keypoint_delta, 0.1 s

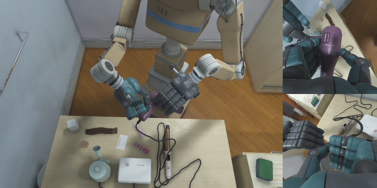R -1 789 378, 62 75 -21, -72 46 -52, 0, tips 0 2 179, 43 9 145, 14 9 145, -14 9 145, -43 9 145. L 97 836 419, -62 73 -27, 41 61 68, 63, tips 0 46 179, 43 -43 183, 14 -43 183, -14 -43 183, -43 -43 183. Camera 1949, -3 87 49, 100 3 0

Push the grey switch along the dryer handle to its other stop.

R506504506500499503500500502t500499501i500500500m500500500r500500500l500500500 L500499500492488488505505509t500471493i500513498m500514498r500514498l500513498
